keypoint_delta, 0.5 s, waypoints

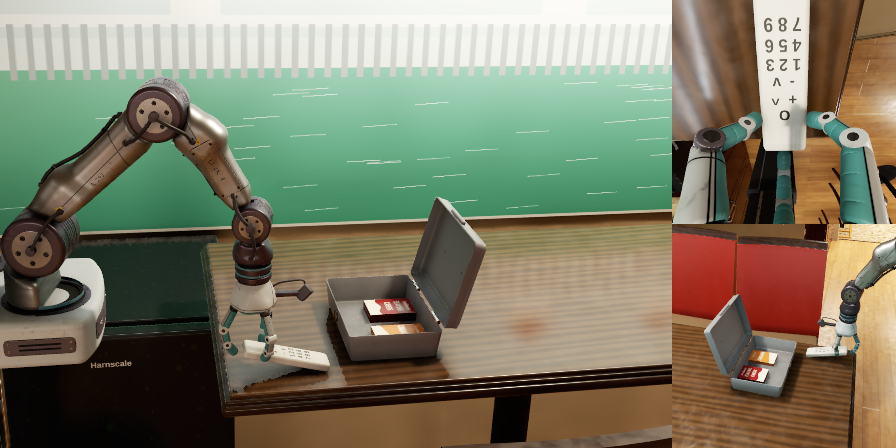R -117 763 1424, 1 100 0, -36 0 -93, 50, tips 0 -30 123, 27 15 124, -29 17 123. Camera 1830, 1 35 94, 100 -3 0

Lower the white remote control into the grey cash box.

R518468502495500486505500513t500507498i491495498m500499500
